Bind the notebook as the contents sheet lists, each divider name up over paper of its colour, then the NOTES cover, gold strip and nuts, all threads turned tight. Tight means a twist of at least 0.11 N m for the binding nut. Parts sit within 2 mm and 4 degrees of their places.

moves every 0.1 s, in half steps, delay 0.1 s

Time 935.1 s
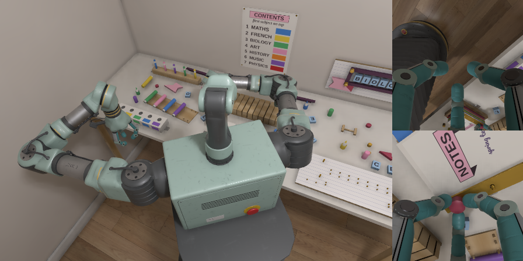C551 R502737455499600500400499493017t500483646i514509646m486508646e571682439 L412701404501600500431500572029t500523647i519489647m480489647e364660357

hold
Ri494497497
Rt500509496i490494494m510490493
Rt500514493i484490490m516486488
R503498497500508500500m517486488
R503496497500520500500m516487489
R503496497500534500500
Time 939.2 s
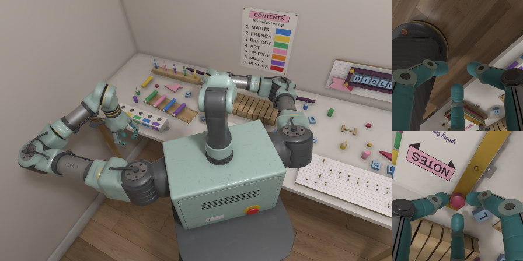C551 R502731455500600500413500549027t500478647i519511646m481511647e570682439 L412701404501600500431500572029t500523647i519489647m480489647e364660357

R501394499
R501412499
R503432497
R503458497
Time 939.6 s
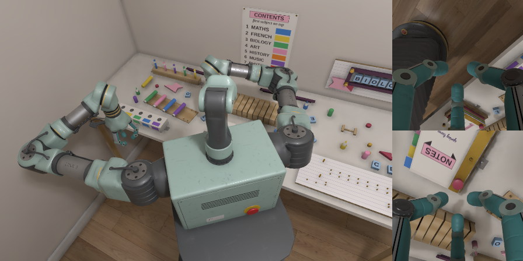C551 R502716455500600500413500549029t500478646i520511646m481511647e570672441 L412701404501600500431500572029t500523647i519489647m480489647e364660357

R503476497
hold
hold
hold
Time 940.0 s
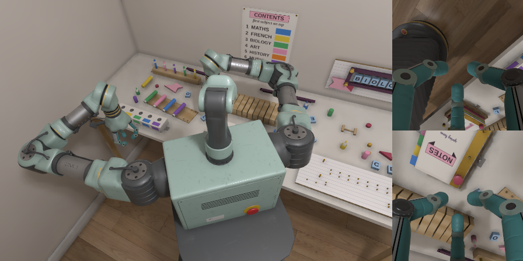C551 R502712454500600500413500549029t500477646i520511646m481511647e570670442 L412701404501600500431500572029t500523647i519489647m480489647e364660357

hold
B498497501
B492490503
B486483505
B486482505
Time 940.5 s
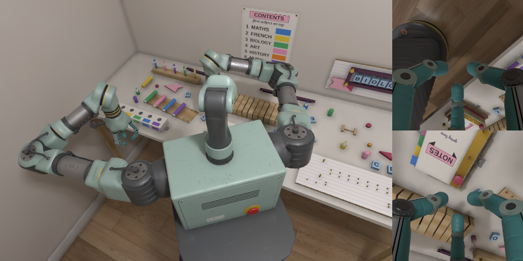C551 R503713454500600500412501548029t500477646i520511646m481511647e573670440 L414702403501600500431501572029t500523647i519489647m480489647e368660354

hold
hold
hold
hold
